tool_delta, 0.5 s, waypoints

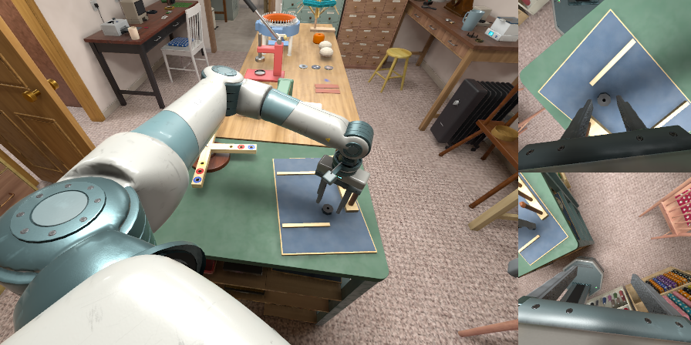R 447 350 75, 0 100 0, 75 0 -66, 128. L 221 590 400, 0 100 0, -82 0 58, 56. Base. Head 41 48. Camera 646, 0 74 67, 100 0 0

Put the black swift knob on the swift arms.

R500500500500500500500 L499499528500500502500 B500500500
